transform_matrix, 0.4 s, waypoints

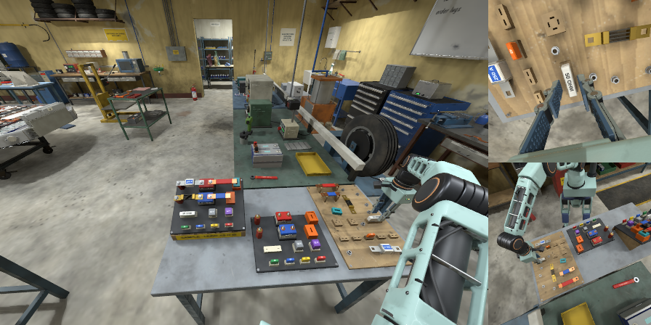R 661 -233 62, 0 0 -100, 90 43 0, 32. Base. Camera 1 168 691, 75 30 -59, 37 -93 0
matrix: -0.431 0.903 0.002 0.661 0.903 0.431 0.001 -0.233 0.000 0.002 -1.000 0.062; gripper: 0.032
base: 0.000 0.000 0.000

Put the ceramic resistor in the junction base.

matrix: -0.430 0.903 0.003 0.661 0.903 0.430 0.001 -0.233 0.000 0.003 -1.000 0.041
